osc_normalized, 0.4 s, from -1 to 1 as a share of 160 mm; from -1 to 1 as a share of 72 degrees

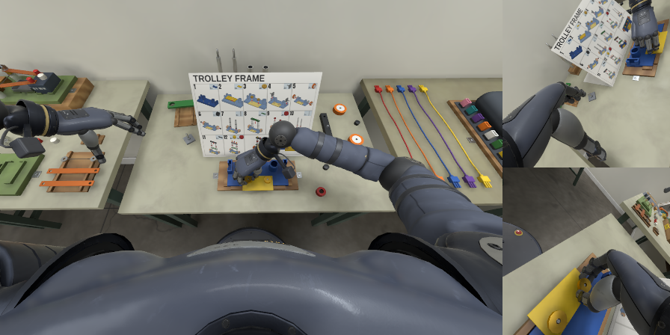R 356 9 44, 0 -1 -100, -30 95 -1, 17, tips 16 31 124, 24 63 125, 6 64 125, -10 40 60, -21 40 55. L 380 350 223, 0 0 -100, -77 64 0, 96, tips 15 12 123, 21 -106 124, 4 -106 125, -13 -107 122, -28 -104 102. Base. Head 0 63. Camera 113 0 613, 45 0 -89, 0 -100 0

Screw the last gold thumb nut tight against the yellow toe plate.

[0.000, 0.000, -0.002, -0.003, -0.003, -0.618, 0.95, -0.008, -0.042, 0.020, 0.003, 0.025, 0.010, 0.003, 0.024, 0.010, 0.001, 0.006, -0.015, -0.003, 0.007, -0.014, 0.000, 0.000, 0.000, 0.000, 0.000, 0.000, -1.00, 0.000, 0.000, 0.000, 0.000, 0.000, 0.000, 0.000, 0.000, 0.000, 0.000, 0.000, 0.000, 0.000, 0.000, 0.000, 0.000, 0.000, 0.000, 0.000, 0.000]
